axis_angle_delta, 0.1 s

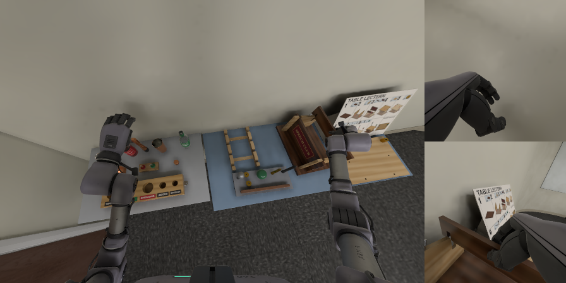R 564 -651 186, 41 7 -91, 35 -93 9, 5, tips 16 35 123, 21 56 126, 5 54 125, -11 51 122, -29 50 108. L 487 316 386, 76 17 -62, -64 30 -70, 36, tips 15 -22 124, 23 -72 125, 5 -72 125, -13 -72 122, -34 -73 109. Base. Head 0 67. Camera 218 0 865, 39 0 -92, 0 -100 0

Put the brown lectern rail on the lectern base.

right position: 0.0 0.0 -1.7; gripper: 0.0; thumb: 0.5 4.2 -2.5; index: -0.2 -2.6 -1.4; middle: 0.0 -1.2 -0.7; ring: 0.1 -0.9 -0.5; little: 0.0 0.0 0.0
left position: 0.0 0.0 0.0; gripper: 3.6; thumb: 0.0 0.0 0.0; index: 0.0 0.0 0.0; middle: 0.0 0.0 0.0; ring: 0.0 0.0 0.0; little: 0.0 0.0 0.0
base: 0.0 0.0 0.0
head: 0.1 0.0
